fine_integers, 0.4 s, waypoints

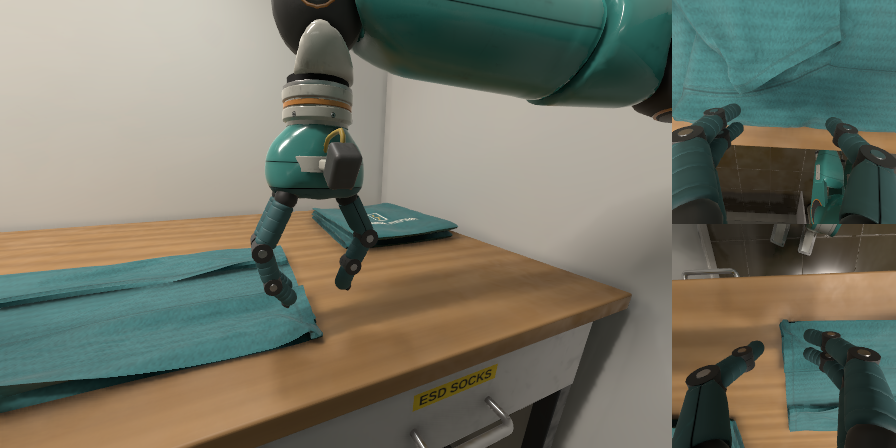R 414 21 64, -1 3 -100, -35 94 3, 43, tips 0 -31 145, 12 30 147, -12 30 147. L 283 462 76, -1 1 -100, 34 -94 -1, 94, tips 0 56 146, 12 -55 147, -12 -54 147. Base. Head 0 15. Camera 192 0 184, 97 0 -26, 0 -100 0
41448,2086,6382,5537,-30889,-548,4335,0,-3087,14519,1152,2958,14678,-1151,2959,14667,28278,46189,7627,-30829,-5435,136,9402,0,5629,14643,1151,-5528,14717,-1152,-5437,14735,0,0,0,-10,2634

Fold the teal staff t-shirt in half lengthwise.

41433,2075,6394,5536,-30888,-548,4336,0,-3101,14516,1152,2915,14672,-1151,2909,14660,30784,44451,8111,-30825,-5442,143,9478,0,5428,14573,1152,-5516,14646,-1151,-5477,14687,-8,-22,-3,-15,2635
